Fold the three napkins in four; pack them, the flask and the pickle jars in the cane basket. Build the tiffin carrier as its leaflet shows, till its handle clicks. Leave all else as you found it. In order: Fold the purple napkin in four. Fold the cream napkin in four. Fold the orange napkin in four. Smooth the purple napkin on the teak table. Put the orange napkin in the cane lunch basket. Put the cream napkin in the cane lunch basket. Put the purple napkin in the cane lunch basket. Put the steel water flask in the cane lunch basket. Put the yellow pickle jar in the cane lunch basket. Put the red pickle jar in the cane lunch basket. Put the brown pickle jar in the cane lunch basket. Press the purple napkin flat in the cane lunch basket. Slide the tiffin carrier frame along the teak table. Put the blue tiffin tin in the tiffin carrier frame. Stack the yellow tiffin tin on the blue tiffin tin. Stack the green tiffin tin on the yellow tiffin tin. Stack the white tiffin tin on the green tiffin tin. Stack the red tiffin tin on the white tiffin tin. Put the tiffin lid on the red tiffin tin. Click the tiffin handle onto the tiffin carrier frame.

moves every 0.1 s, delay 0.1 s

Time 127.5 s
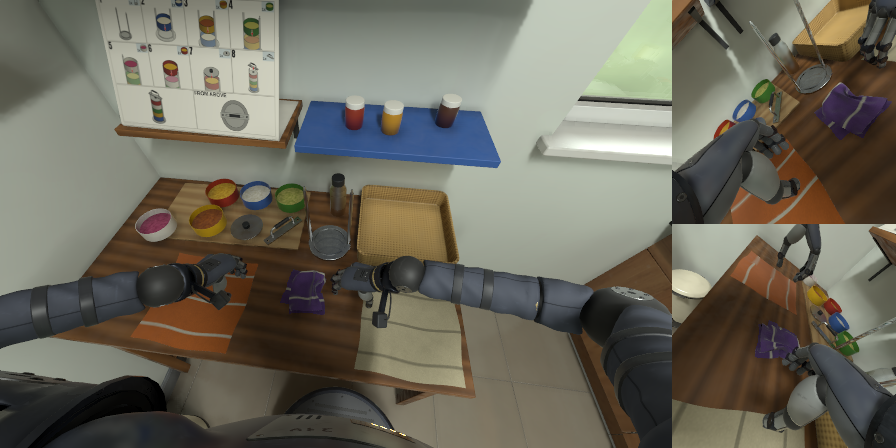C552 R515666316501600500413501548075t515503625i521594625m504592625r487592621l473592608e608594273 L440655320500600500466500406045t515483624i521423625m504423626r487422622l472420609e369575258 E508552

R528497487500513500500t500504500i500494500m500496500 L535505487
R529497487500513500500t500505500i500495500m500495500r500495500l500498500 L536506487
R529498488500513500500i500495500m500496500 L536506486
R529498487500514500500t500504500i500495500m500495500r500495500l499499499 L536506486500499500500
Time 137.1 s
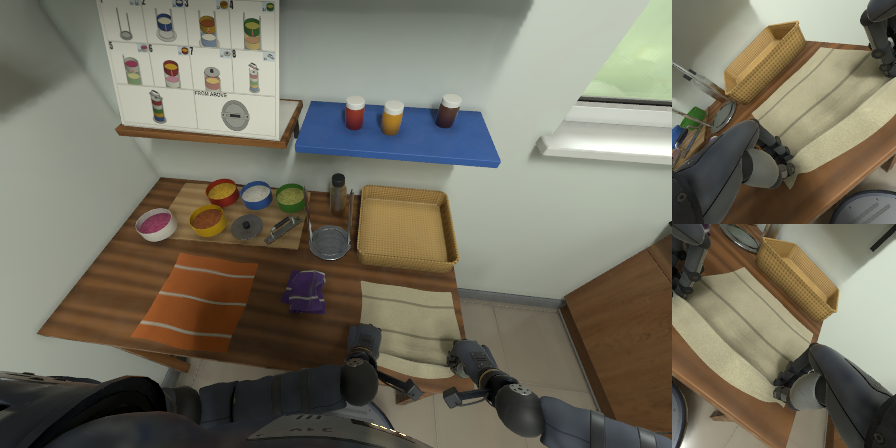C552 R575682280500600499501501600000t515539625i522552626m504551626r488547622l472549609e631586221 L522682288501600499472499404000t516460624i521447626m504447625r488453622l472451609e434630251 E508552

R502488507 L501487507
R501484507 L501483507
R500482507 L500482507
R500481507 L501481507
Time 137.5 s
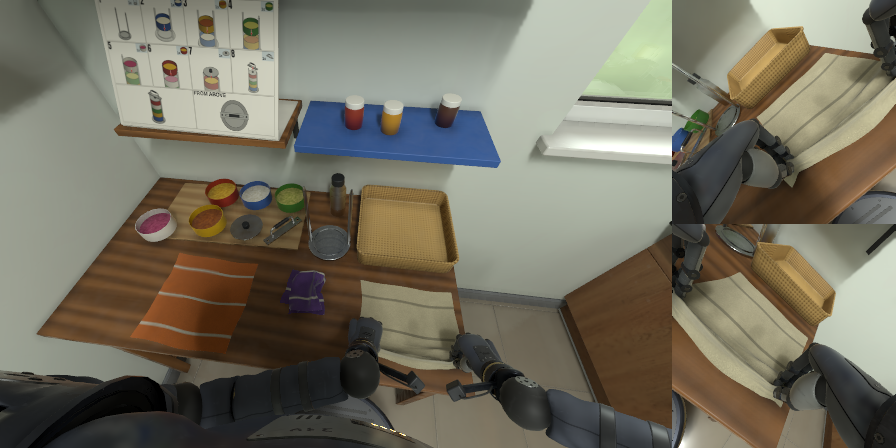C552 R575675283500600499501501600000t515539625i522552626m504551626r488547622l472549609e633583222 L522675291500600499472499404000t516460624i521447626m504447625r487453622l472451609e435630253 E508552

R501480508 L502480508
R502479509 L502480509e503499510
R501479509 L501479509
R501479509 L501478509
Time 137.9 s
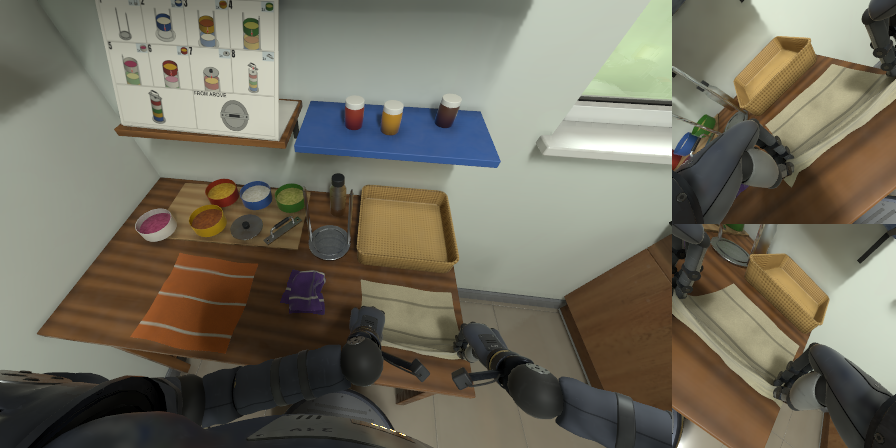C552 R576666286500600499501501600000t515539625i522552626m504551626r488547622l472549609e634578222 L523666295500600499472499404000t516460624i521447626m504447625r487453622l472451609e436630256 E508552

R500478508 L502477508
R501477508 L502477507
R501477507 L501477507
R501477507 L501477507
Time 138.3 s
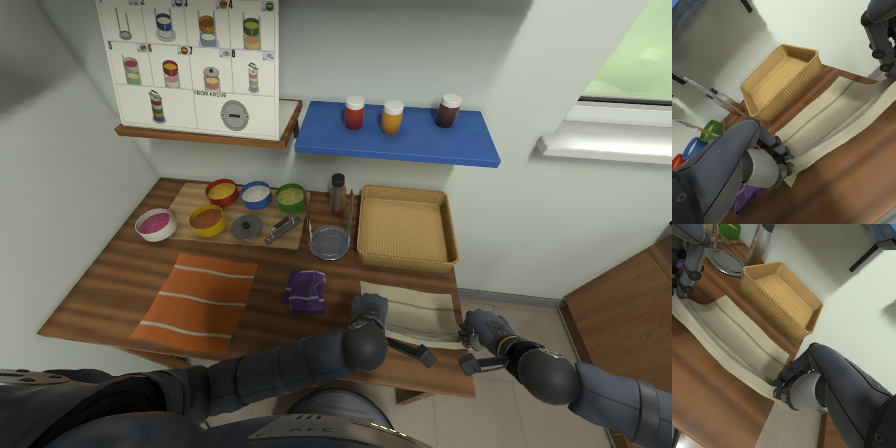C552 R576656290500600499501501600000t515539625i522552626m504551626r488547622l472549609e636573223 L523656298500600499472499404000t515460624i521447626m504447625r487453622l472451609e440630259 E508552

R501477507 L501477507e508498512
R500477507 L501477507
R500478507 L501478507
R501478507 L501478506
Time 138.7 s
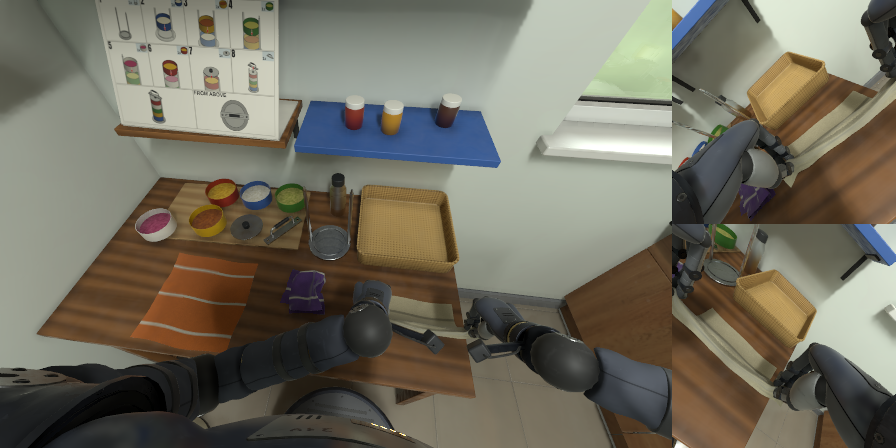C552 R577646293500600499501501600000t515539625i522552626m504551626r488547622l472549609e638568224 L524646301500600499472499404000t515460624i521447626m504447625r487453622l472451609e443629264 E508552

R501479506 L501479506
R501480506 L501480506
R501482506 L501482505
R501483505 L501483505
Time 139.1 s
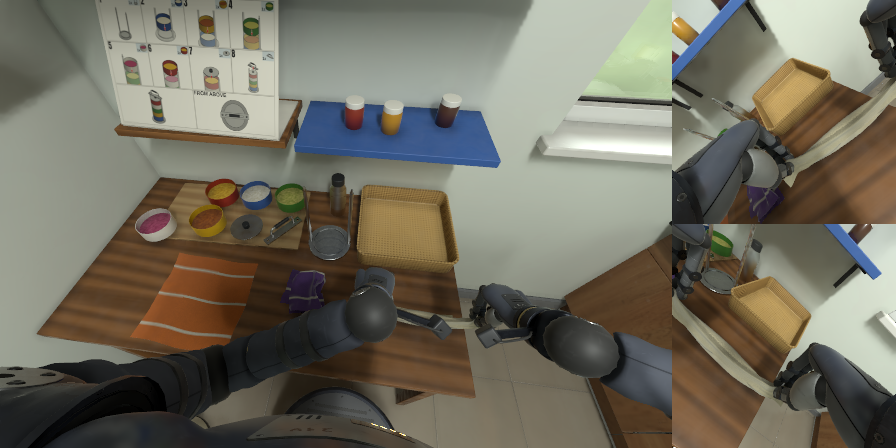C552 R577637295500600499501501600000t515539625i522552626m504551626r488547622l472549609e638564224 L524637304500600499472499404000t515460624i521447626m504447625r487453622l472451609e448628267 E508552

R500484504 L501485505
R500487504 L501487504
R500492503 L500492503
L500497501
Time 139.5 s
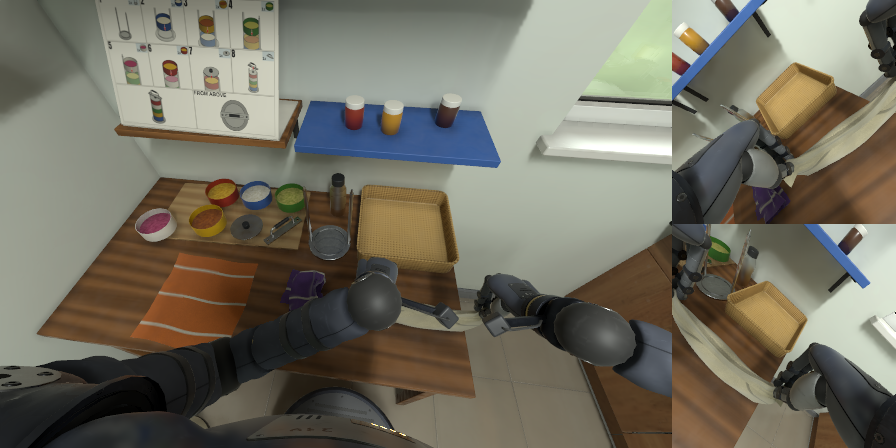C552 R577632297500600499501501600000t515539625i522552626m504551626r488547622l472549609e639563224 L525632305500600499472499404000t515460624i521447626m504447625r487453622l472451609e451627270 E508552

R500500500
R500501500 L500501500
R500505502 L500504502
R501509505 L500509505
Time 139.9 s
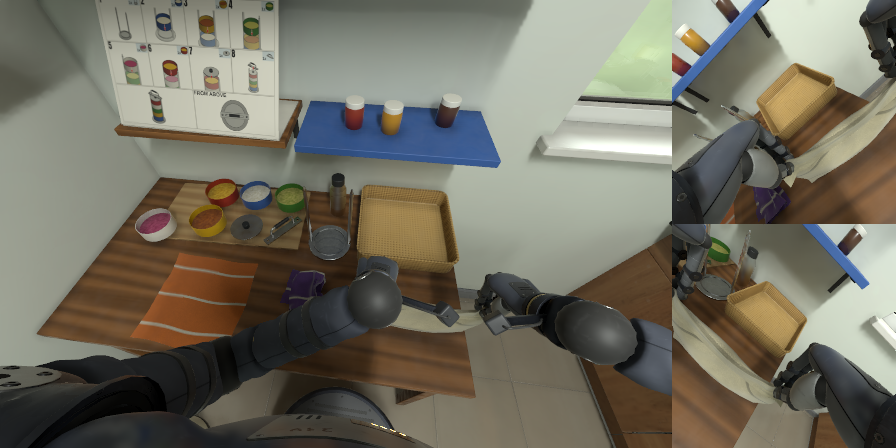C552 R577633298500600499501501600000t515539625i522552626m504551626r488547622l472549609e639563224 L525632306500600499472499404000t515460624i521447626m504447625r487453622l472451609e451627270 E508552

R501511507 L501512508
R501512508 L501512509e493499503
R501513510 L501512510
R501513511 L501513511
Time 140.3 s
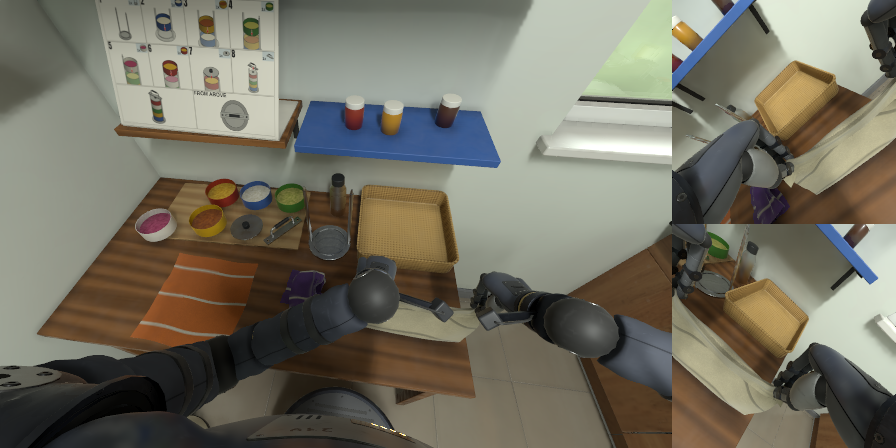C552 R578638301500600498501502600000t515539625i522552626m504551626r488547622l472549609e638568226 L525638310500600499472499404000t515460624i521447626m504447625r487453622l472451609e448627271 E508552

R502513512 L501513511
R502513513 L502513512
R502513514e497510510 L502514514
R502514514 L501514515
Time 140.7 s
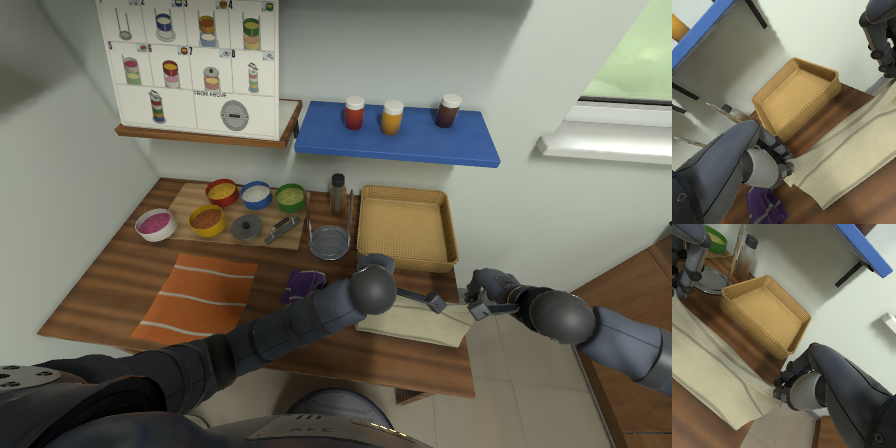C552 R579644307500600498501502600000t515539625i522552626m504551626r488547622l472549609e636573230 L526643315500600499472499404000t515460624i521447626m504447625r487453622l472451609e447626271 E508552

R502514514 L501514515
R502514514 L502514514
R502514514 L502515514
R502515514 L502515514
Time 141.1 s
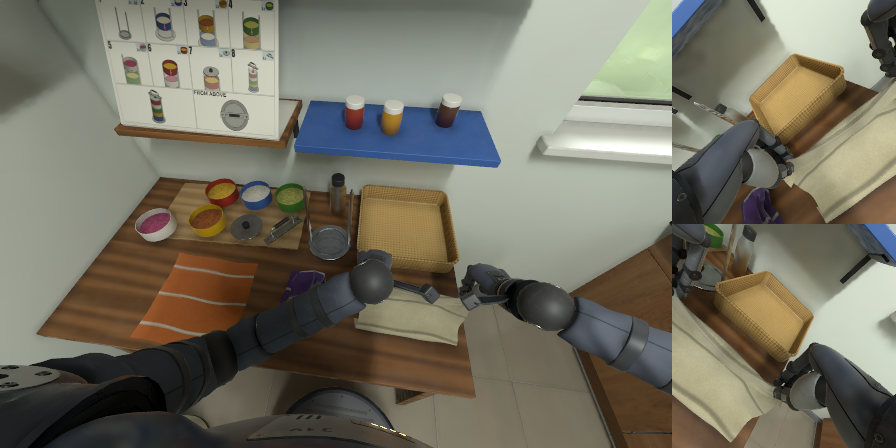C552 R580650313500600498501502600000t515539625i522552626m504551626r488547622l472549609e634578234 L527650321500600499472499404000t515460624i521447626m504447625r487453622l472451609e447626273 E508552

R502515514 L502514514
R502514514 L502514514
R502513514 L502514514
R502513513 L502513513
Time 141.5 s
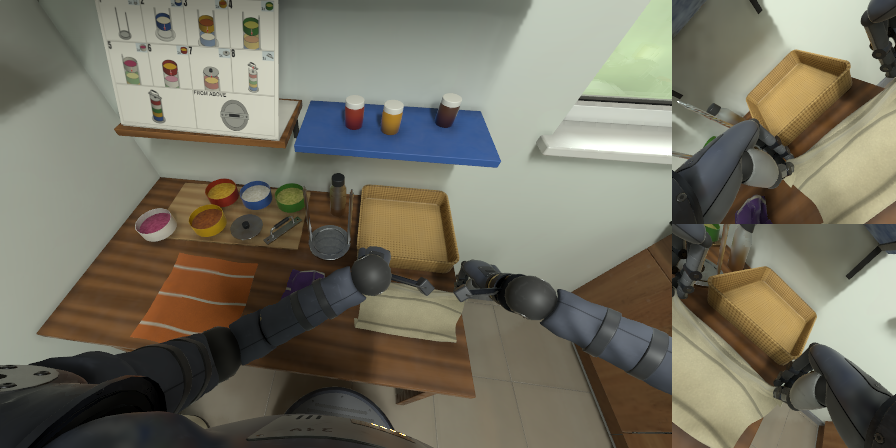C552 R581656319500600498501502600000t515539625i522552626m504551626r488547622l472549609e632583237 L528656328500600499472499404000t515460624i521447626m504447625r487453622l472451609e448625274 E508552

R501513513 L501512512
R502512512 L501512512
R502511511 L501511512
R501510511 L502510511
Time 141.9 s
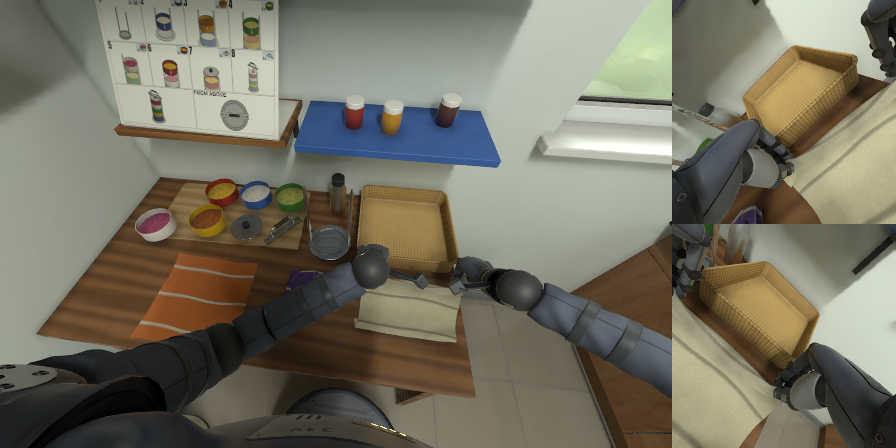C552 R582662324500600498501502600000t515539625i522552626m504551626r488547622l472549609e629587241 L529661333500600499472499404000t515460624i521447626m504447625r487453622l472451609e449624276 E508552

R501509509 L501510509
R501508507 L501508507e500497505
R501505504 L501504504
L500501502
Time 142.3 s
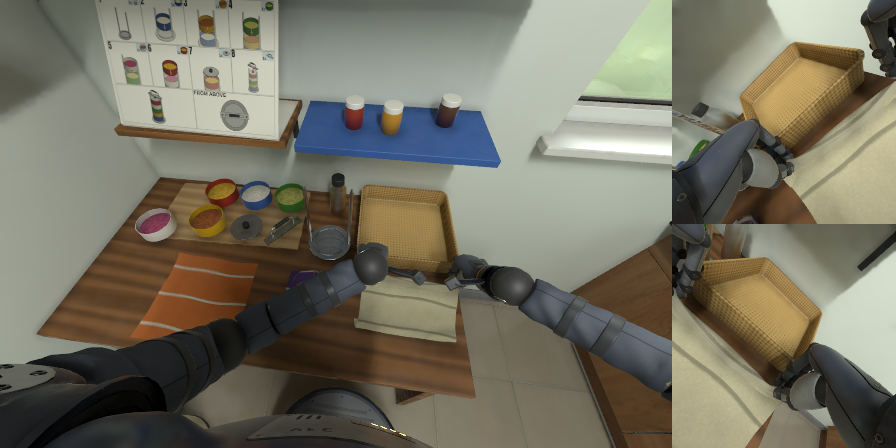C552 R582665328500600498501502600000t515539625i522552626m504551626r488547622l472549609e628589243 L529665336500600499472499404000t515460624i521447626m504447625r487453622l472451609e449624277 E508552

hold
hold
R500500500
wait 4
R499494496 L499495496
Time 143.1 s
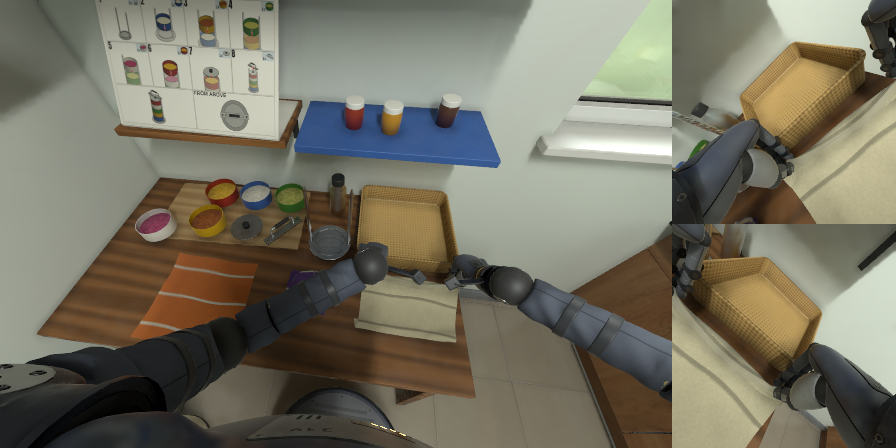C552 R582665328500600499501501600000t515539625i522552626m504551626r488547622l472549609e627589243 L529665336500600499472499404000t515460624i521447626m504447625r487453622l472451609e449624277 E508552

R498488493 L499489492
R499485490 L498485490
R499484489 L498483490
R498482489 L498482489
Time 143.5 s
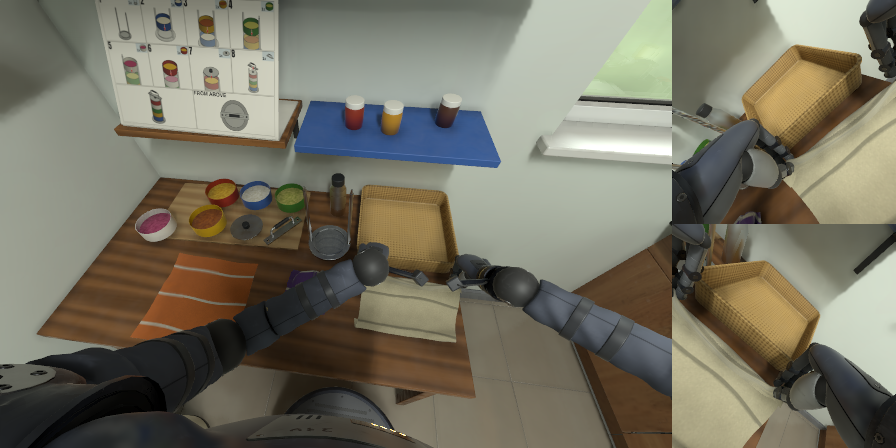C552 R582660325500600499501501600000t515539625i522552626m504551626r488547622l472549609e630586240 L529660333500600499472499404000t515460624i521447626m504447625r487453622l472451609e448624276 E508552

R498480489 L498481488
R498479488 L498480488
R498479487 L498479487
R498479486 L498479486
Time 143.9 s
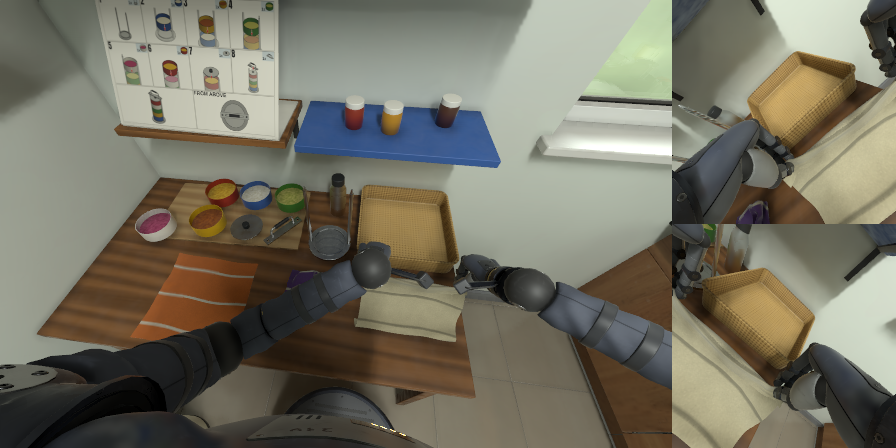C552 R581652319500600499501501600000t515539625i522552626m504551626r488547622l472549609e633581236 L528652328500600499472499404000t515460624i521447626m504447625r487453622l472451609e448625275 E508552

R498478486 L498478486
R498478486 L498478486
R498478486 L498478486e502499503
R498477488 L498478488
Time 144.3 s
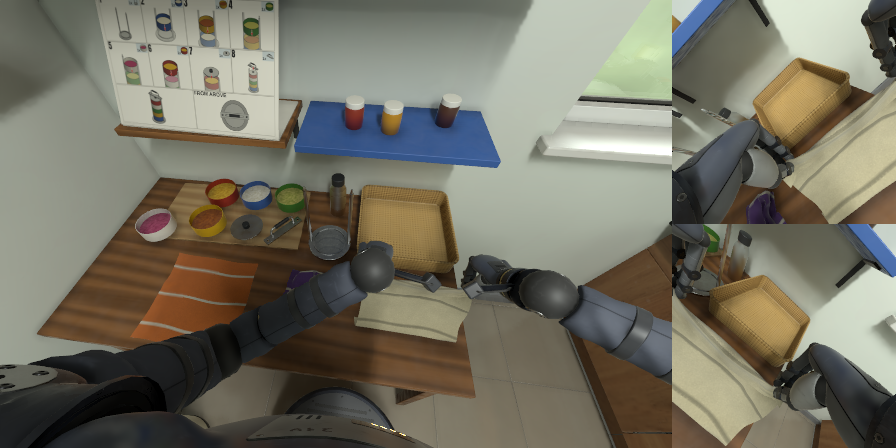C552 R580642313500600499501501600000t515539625i522552626m504551626r488547622l472549609e636574233 L527642322500600499472499404000t515460624i521447626m504447625r487453622l472451609e449625275 E508552

R498477490 L498477490
R499478492 L499477492
R499478493 L499478494
R499479495 L499479495
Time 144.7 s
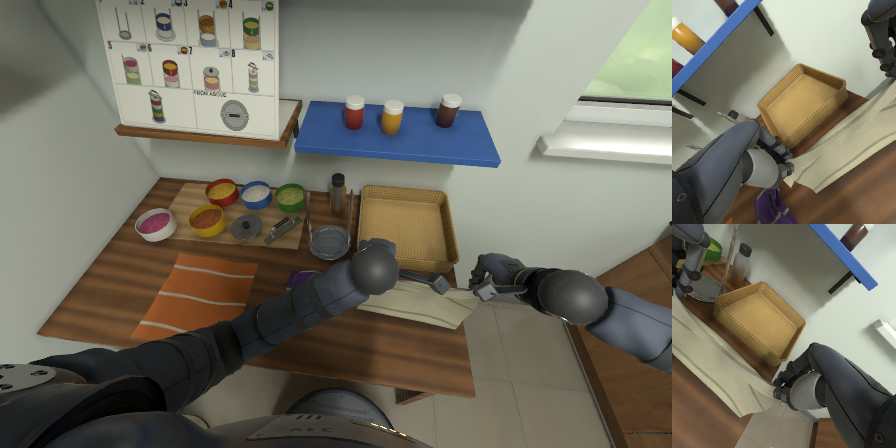C552 R579632309500600499501501600000t515539625i522552626m504551626r488547622l472549609e638568230 L526632318500600499472499404000t515460624i521447626m504447625r487453622l472451609e452624277 E508552

R499480496 L500480495
R499482496 L500482496
R499485497 L499486497
R500492498 L499491498
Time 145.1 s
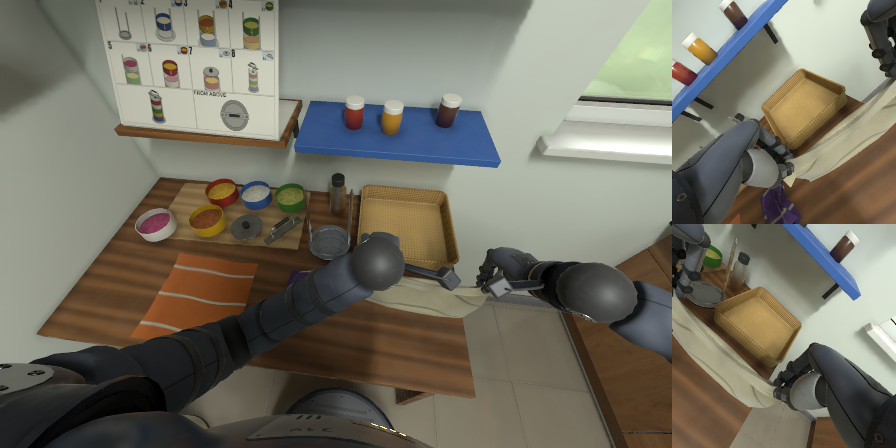C552 R579624307500600499501501600000t515539625i522552626m504551626r488547622l472549609e638564229 L526624316500600499472499404000t515460624i521447626m504447625r487453622l472451609e455622279 E508552

R500497499
Li499510496
hold
hold
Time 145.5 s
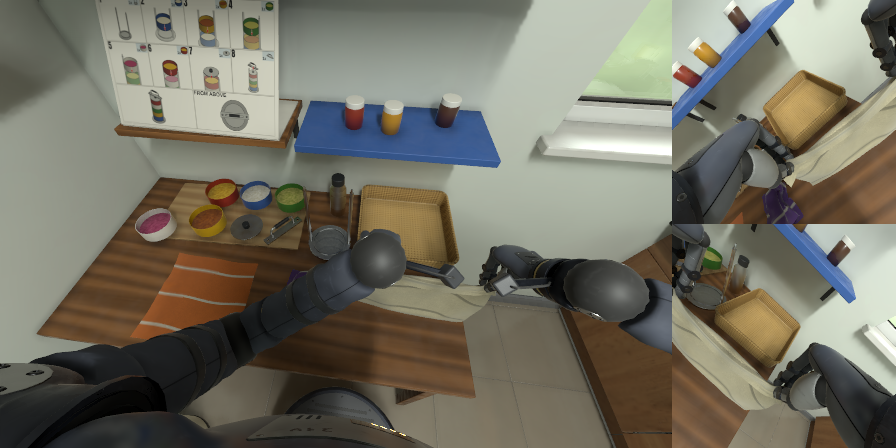C552 R579622307500600499501501600000t515539625i522552626m504551626r488547622l472549609e638564228 L526622315500600499472499404000t515459624i521447626m504447625r487453622l472451609e456622279 E508552

hold
hold
L500500500
hold
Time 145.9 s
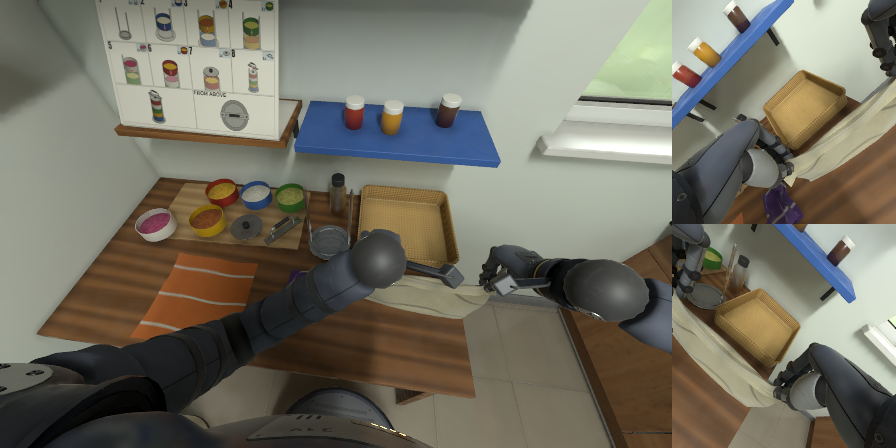C552 R579622307500600499501501600000t515539625i522552626m504551626r488547622l472549609e639564229 L526622315500600499472499404000t516459624i521447626m504447625r487453622l472451609e456622279 E508552

hold
hold
hold
hold
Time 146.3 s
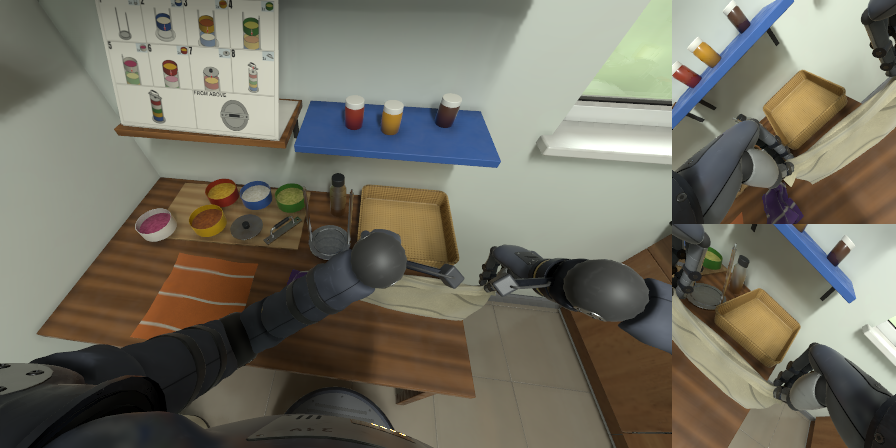C552 R579622307500600499501501600000t515539625i522552626m504551626r488547622l472549609e638564228 L526622315500600499472499404000t516459624i521447626m504447625r487453622l472451609e456622279 E508552

hold
hold
hold
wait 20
R500503507 L500503507
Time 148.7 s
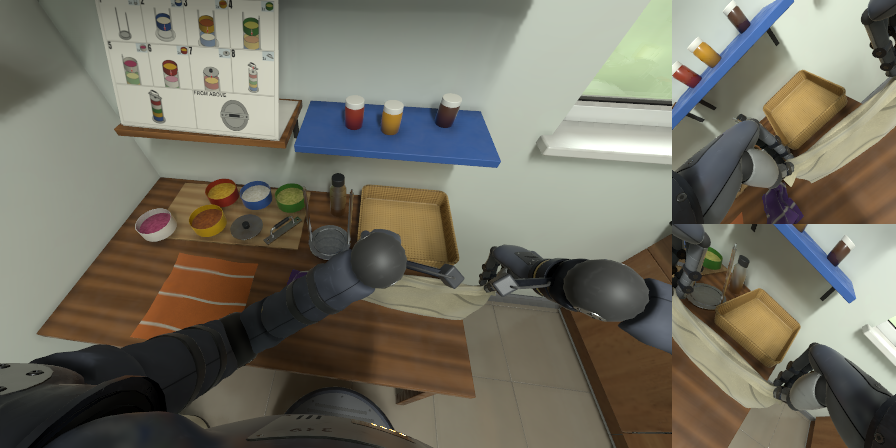C552 R579622307500600499501501600000t515539625i522552626m504551626r488547622l472549609e638564228 L526622315500600499472499404000t516459624i521447626m504447625r487453622l472451609e456622279 E508552

R501506514 L501506514
R501507519e497511513 L502508519
R501508521e497510514 L502508520500501500500
R501509521 L502508521
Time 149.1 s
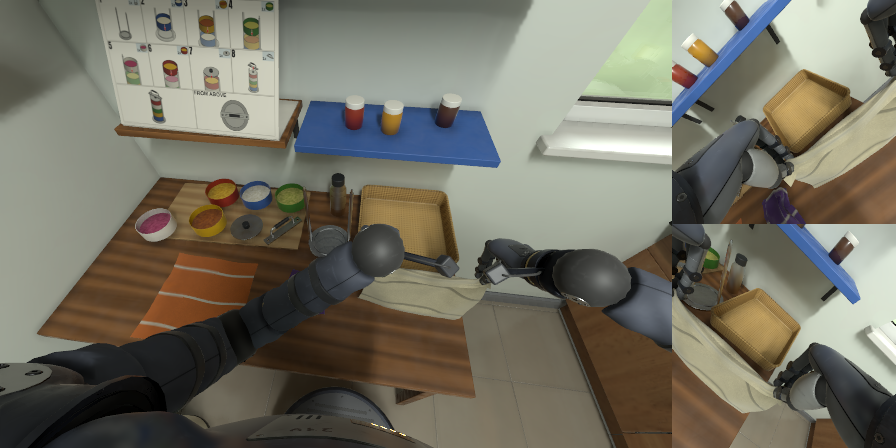C552 R579625314500600498501502600000t515539625i522552626m504551626r488547622l472549609e637569234 L527626322500600499471499404000t516459624i521447626m504447625r487453622l472451609e455621281 E508552

R501509521501500500500 L502508522501500500500
R501509523 L502509523
R501510523 L501511523
R501514517 L501514517e496498505
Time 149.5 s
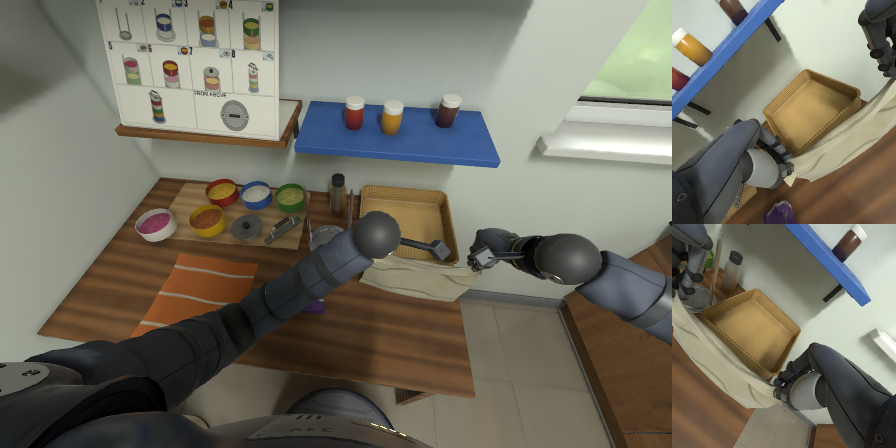C552 R580630324500600499501501600000t515539625i522552626m504551626r488547622l472549609e634575240 L528630332500600499471499404000t516459624i521447626m504447625r487453622l472451609e454620284 E508552

R500518509 L500517509
R499521497 L499521497
R498523487 L498524486
R497523480 L497523479
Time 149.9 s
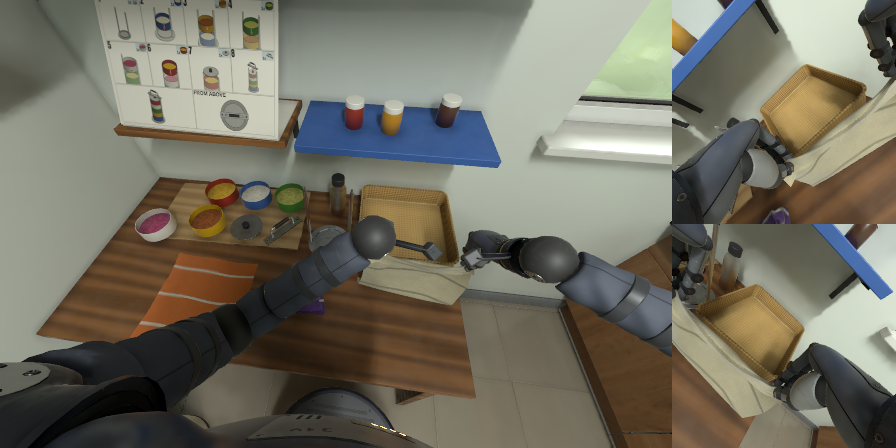C552 R580639324500600499501501600000t515539625i522552626m504551626r488547622l472549609e633578240 L527639332500600499471499404000t516459624i521447626m504447625r487453622l472451609e451622280 E508552

R497522477 L496522478
R497522477 L496522477
R496522477 L496522477
R496522477 L496522477
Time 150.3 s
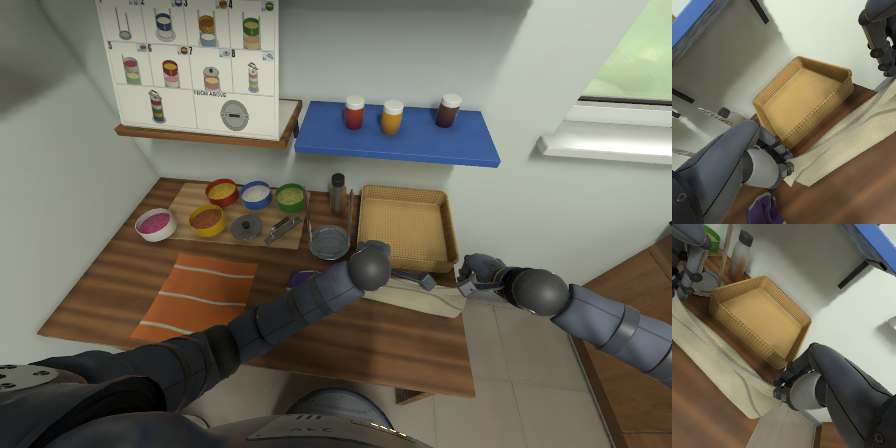C552 R578649314500600499501501600000t515539625i522552626m504551626r488547622l472549609e634580234 L526649322500600499471499404000t516459624i521447626m504447625r487453622l472451609e447626272 E508552

R496522476 L496522477
R496522477 L497522477e489505485
R497522477 L496522477
R497522478 L496522478
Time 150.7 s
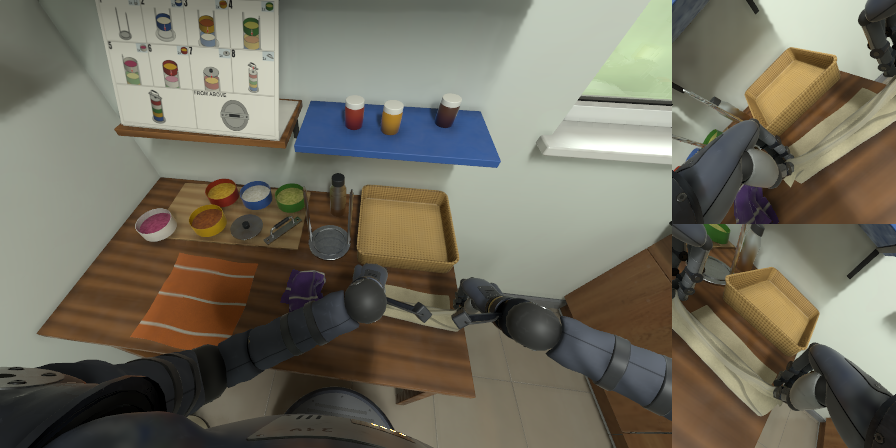C552 R577658304500600499501501600000t515539625i522552626m504551626r488547622l472549609e633581229 L524658313500600500471500404000t515459624i521447626m504447625r487453622l472451609e442628265 E508552

R497521478 L497521478
R496520478e499503493 L497520478
R496519478 L496519478
R497518479 L496519479
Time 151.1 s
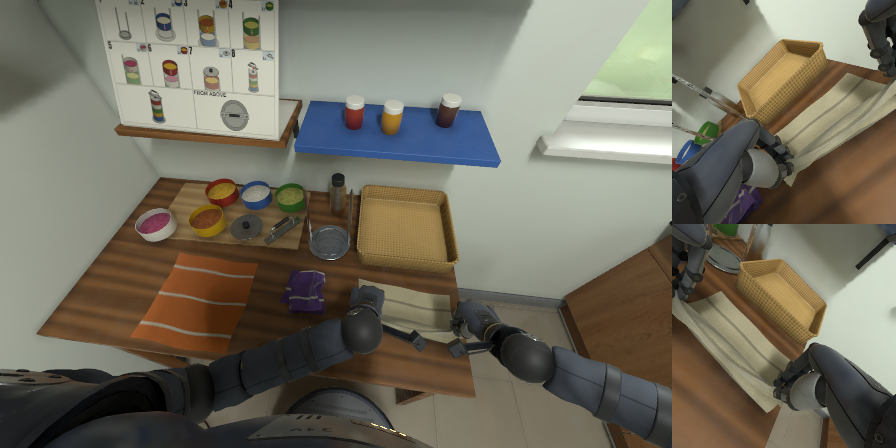C552 R575667295500600499501501600000t515539625i522552626m504551626r488547622l472549609e633583225 L523667303500600499471499404000t515459624i521447626m504447625r487453622l472451609e438630257 E508552

R497518480 L496518480
R497517481 L497517481
R497516481 L497516481
R497515482 L498515483e495500492
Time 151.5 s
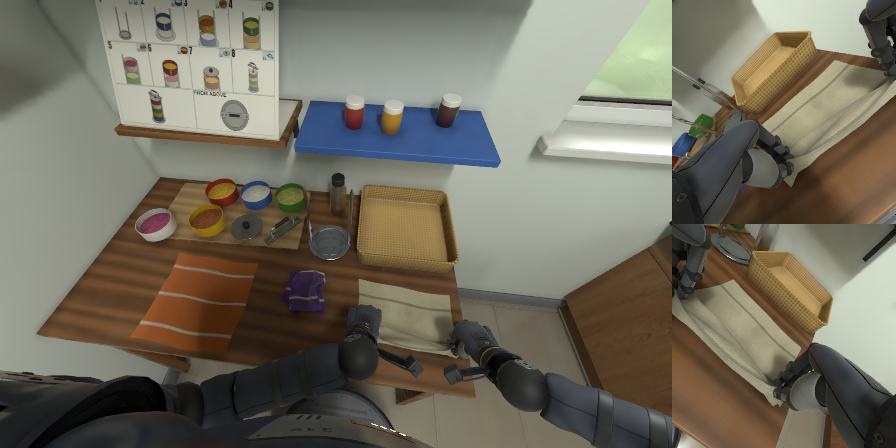C552 R574675286500600499501501600000t515539625i522552626m504551626r488547622l472549609e631585221 L521675294500600500471500404000t515459624i521447626m504447625r487453622l472451609e435631251 E508552

R498514484 L498515484
R498513486 L497513486
R498512487m501494497l500501500 L497511486t501486495i499510496l500499500
R499508491t501510496i499497499m500501499r499507501l498507501 L498508490t500494497i499502498m500498499r499494501l498493502
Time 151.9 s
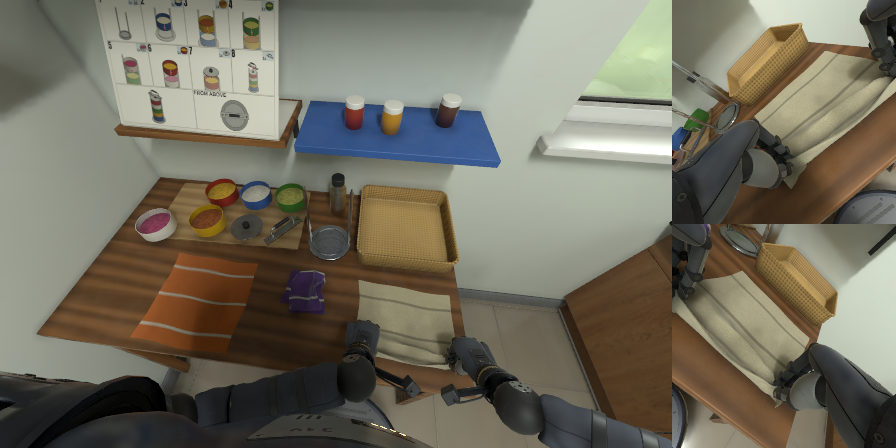C552 R573680279500600499501501600000t515539625i522552626m504551626r488547622l472549609e630587219 L520680288500600499471499404000t516459624i521447626m504447625r487453622l472451609e433631247 E508552

R499504494t500493499i500512501m500514500r499516501l498516502 L500504495t500510500i500489500m500487501r499484501l498483502
R499501497t500482499i500521500m500522500r500525500l499522501 L500502497t499521500i500480499m500480500r499476500l500476501
R499500497t500478500i500525500m500518500r500519500l502521499 L499501497t500524501i500480499m500481500r500482499l501482499
R500500497t500484500i499520497m500513499r501511499 L499500497t500515501i500487500m500489500r501489499
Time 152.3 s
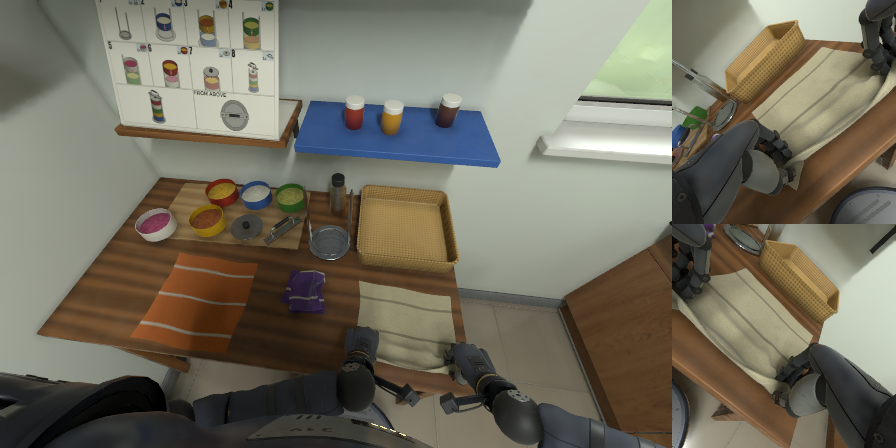C552 R573681277500600499501501600029t515526625i521569626m504569626r487569622l471570610e630588218 L520682286500600499471499404031t515475624i521430625m504429625r486432622l471429610e433631246 E508552

R500500496t500494500i499512497m500505499r501506499 L499499496i500496500r501493499l501494499
R499500496i500503499l500503500 L500499496
R499500497i500497501l500501500 L500500497
R500500497i500495501r500501500 L500500497
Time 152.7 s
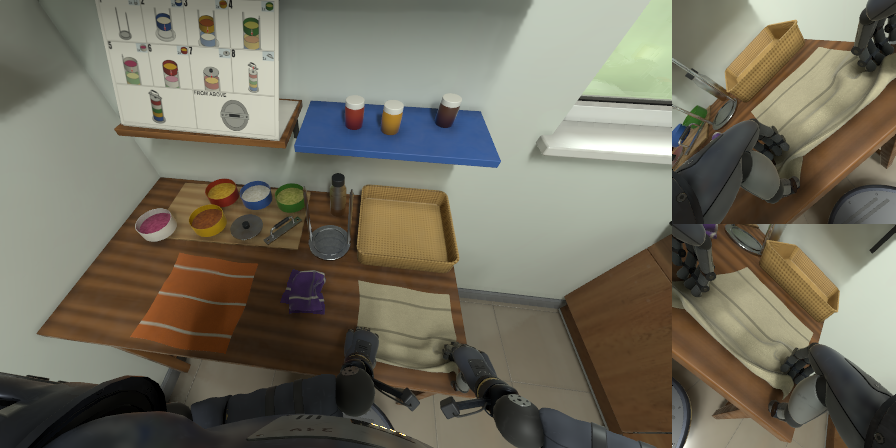C552 R572681276500600499501501600042t515519624i521579625m504574625r488575621l472577609e630588217 L520681284500600499471499404041t515481625i521426625m504425626r487425621l472424609e433631245 E508552

R500500497 L499500497
R499500496i500498500 L499500497
R499500496 L499500496
R500500497
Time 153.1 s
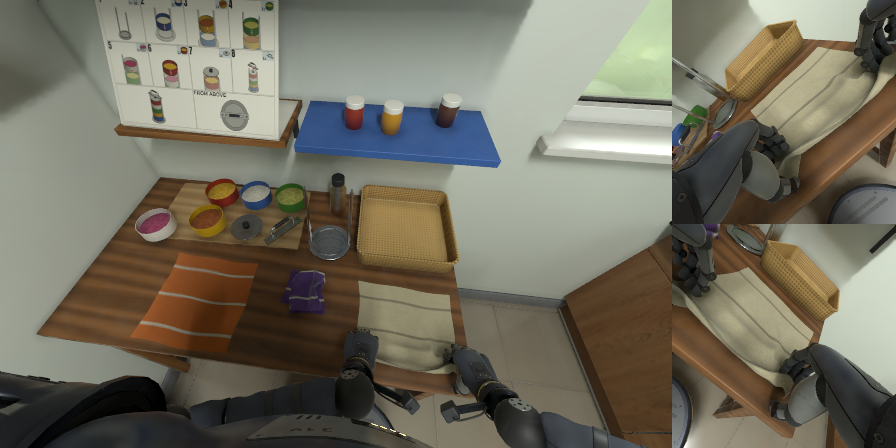C552 R572681275500600499501501600040t515519624i521575625m504574625r488575621l472577609e630587216 L520682283500600499471499404041t515481625i521426625m504425626r487425621l472424609e432631244 E508552

R500500498 L500500498
L500500498
hold
hold
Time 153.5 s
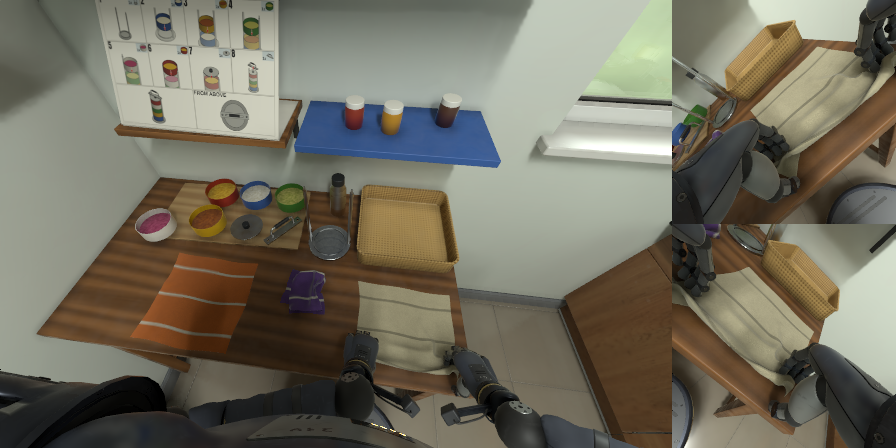C552 R572682274500600499501501600040t515519624i521575625m504574625r488575621l472577609e630587216 L519682282500600499471499404041t515481625i521426625m504425626r487425621l472423609e432631244 E508552

hold
R500492500 L500492500
R500484501t500501500i500501500r500498500l500498500 L500484501t500499500i500501500m500501500r500501500
R501483505t500505499i500499500m500499500r500495500l500495500 L501483505
R501486511t500503500i500498500m500497500r500497500l500498500 L502486511499500501500t500497500i500503500m500503500r500503500l500503500e504500510
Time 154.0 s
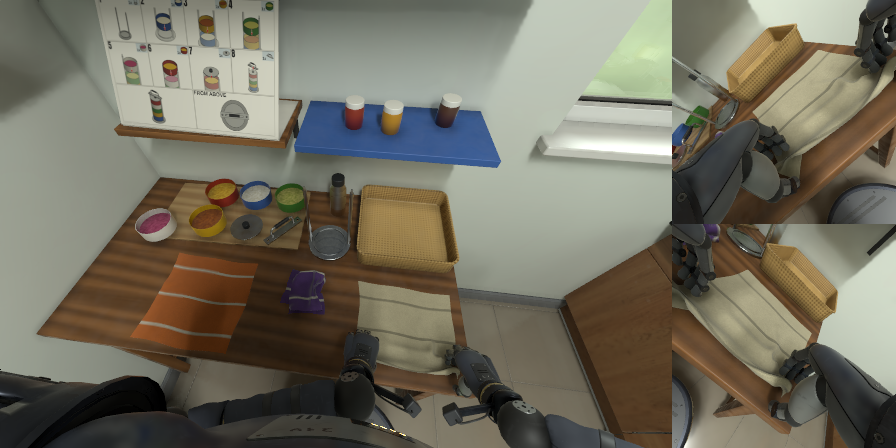C552 R572677274500600499501501600040t515520624i521575625m504574625r488574621l472576609e631584216 L519677282500600499471499404040t515481625i521426625m504426626r487425621l472423609e432631244 E508552

R502490518t500503499i500499500m500499500r500497500l500497500 L502490519t500493499i500502500m500501500e506500515
R503493525t500507499i500497500m500498500r500498500l500498500 L504493526t500496500i500503500m500503500r500503500e506500517
R504496528t500499500i500499500m500500501r500499500l500499500 L504496528t500497500i500501500m500501500r500503500l500503500e507500517
R504496528t500502500i500499500m500499500r500498500l500498500 L504495528t500494498i500504499m500503499r500504500l500504500e507499517
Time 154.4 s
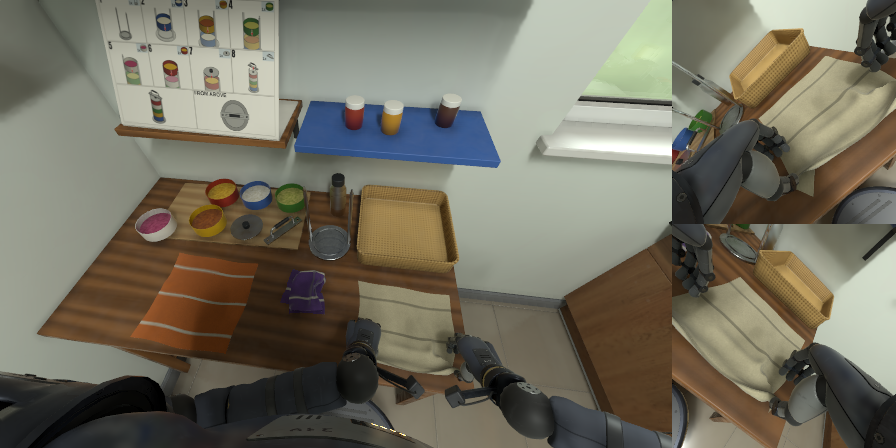C552 R574673283500600499501501600032t515526623i521572625m504572625r488570621l472572609e632584220 L521673291499600498471498404032t515476624i521429625m504428625r487428621l472426609e435631251 E508552

R504495527t500500501i500498500m500497500l500498500 L504495528t500499500i500501500m500501500e507498517
R504495527t500503501i500496501m500494500r500496500l500496500 L504495527t500495499i500503500m500502500r500504500l500504500e507498516
R503495526i500496500 L503496525t499501501m500503501e506498515
R503496524t500503500i500495500m500495500r500497500l500497500 L503496524i499500500m500501500r500503500l500503500e506498514
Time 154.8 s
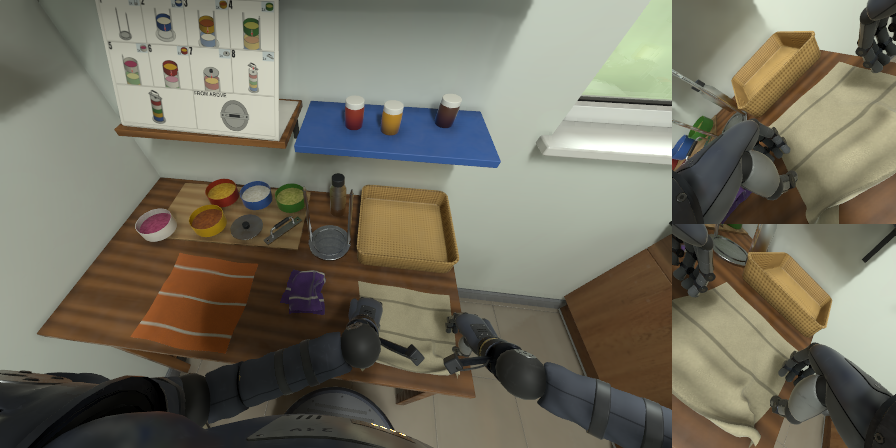C552 R575672295500600499501501600028t515526625i521570626m504568625r488567621l472569609e631586226 L523671303499600498471498404027t515472624i521431625m504430625r487433621l472431609e438630258 E508552

R503496521i500498499m500499499 L503496522t500496499i500502499m500502499e506498513
R503497517t500507498i500496499m500498499 L503497517t501500500i500499500m500501499e505498511
R502498510t500501500i501500500m500499500 L502498510t501495499i500503500m500503500
Rt500505499i500498500m500498500 Lt501492498i500505499m500503499
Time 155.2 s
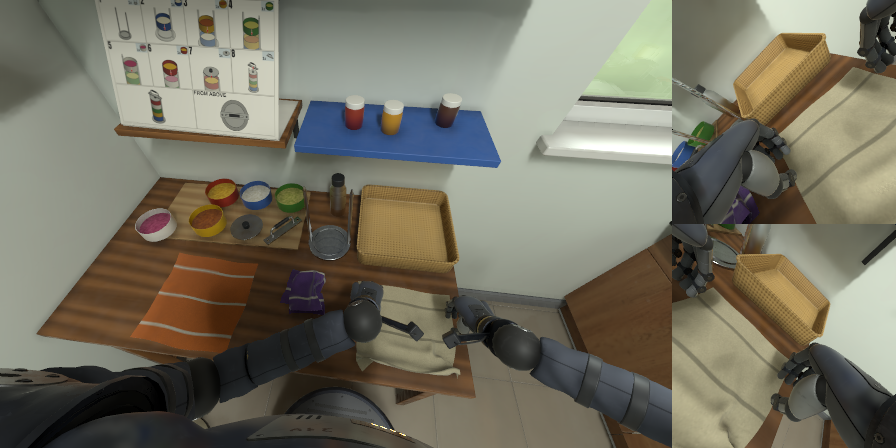C552 R576670303500600499501501600019t516531624i521565625m504565625r488565621l472567609e630587229 L524670312499600498471498404024t515471624i521432625m504432625r487435621l472433609e441629262 E508552

Rt500508498i500496500m500497500 Lt501488497i500507499m500504499
Rt500498500i500499500m500500501 Lt499503501i500498500m500499500
Rm500501500 Lt499502501i500499501m500500501
Lt499508502m500500501
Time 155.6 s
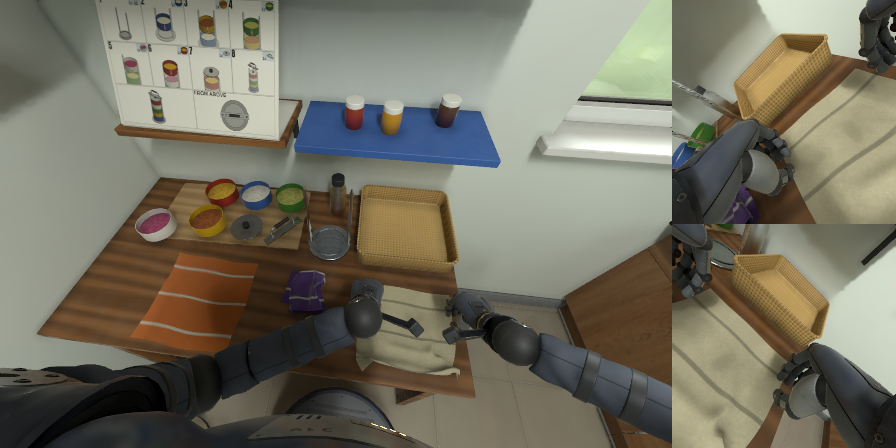C552 R577670304500600499501501600014t515534623i521563625m504563625r488565621l472567609e631587229 L524670312499600499471498404015t516465623i521436624m504435624r487435621l472433609e441629263 E508552

R500501503t500495501i500503501m500503500r500502500l500502500 L500501503
R500502508m500502500 L500502508t500504501i500499500m500500501r500499500l501499500
R500504513t500495500i500504500m500504500r500504500l500504500 L500503514t500506500i500496500m500496500r500496500l501496500
R501505516499501500500 L500505517501500499500t500505500i500495500l500495500
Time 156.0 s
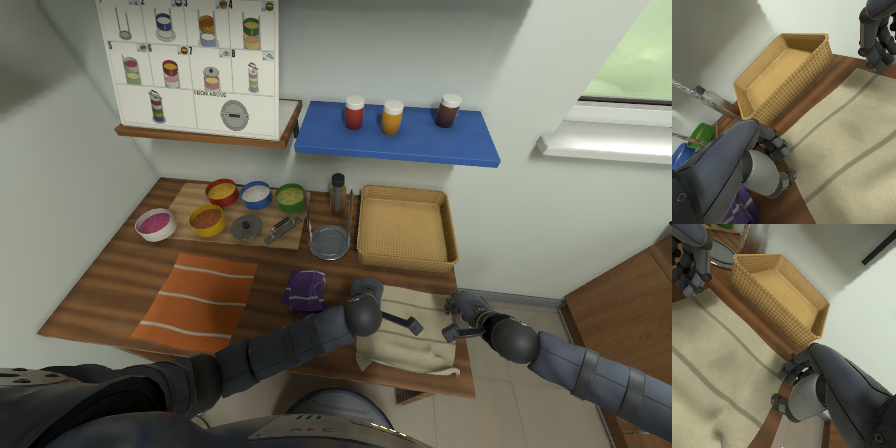C552 R577671306500600499501501600024t515528624i521566626m504566625r488567621l472569609e630589231 L524671314499600499471498404021t515471624i521435625m504435626r487434621l472433609e441629264 E508552

R501506518t500494500i500505500m500506500r500505500l500506500 L500506519t500507500i500494500m500493499r500494500l500493500
R501506519 L500506520m500495500
R501506519t500494500i500506500m500506500r500506500l501506500e494506514 L500505520t500506500i500494500m500494500r500494500l500494500
R501506519e494506514 L500505520
